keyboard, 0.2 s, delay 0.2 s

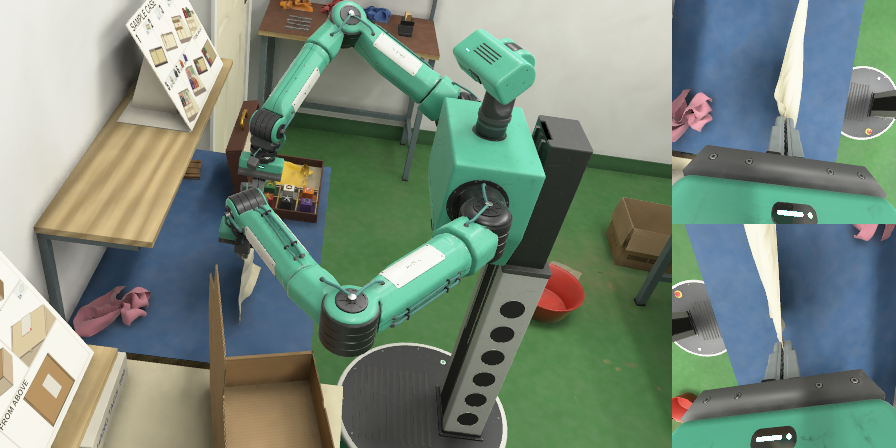R -83 1014 1395, -7 99 -14, -100 -7 5, 2. L -92 1017 1179, -5 92 38, 100 7 -5, 2. Base. Camera 2007, 8 61 79, 99 -13 0

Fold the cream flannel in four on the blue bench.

R> a14 f12 w1 j1 L> a15 f12 w1
